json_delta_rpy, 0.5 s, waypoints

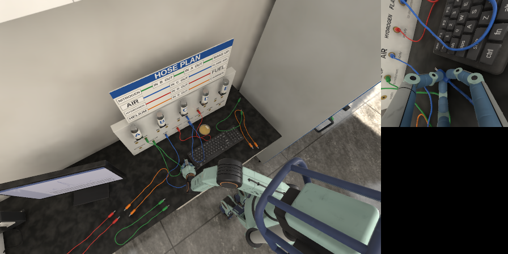R 457 288 18, 72 -24 -65, -62 20 -76, 10, tips 0 -11 143, 13 5 144, -13 4 144. Base. Camera 163 454 1216, 39 -26 -89, -53 -85 1

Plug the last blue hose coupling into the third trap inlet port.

{"arm": {"position": {"x": 0.4, "y": -0.5, "z": 40.0}, "rotation": {"roll": 0.1, "pitch": 0.0, "yaw": 0.0}, "grip": 0.00, "thumb": {"thumb_x": 0.0, "thumb_y": 1.3, "thumb_z": -0.4}, "index": {"index_x": -11.0, "index_y": -2.6, "index_z": -5.6}, "middle": {"middle_x": 12.1, "middle_y": -1.3, "middle_z": -5.5}}, "base": {"forward": -0.1, "left": 0.0, "turn_left": 0.0}}
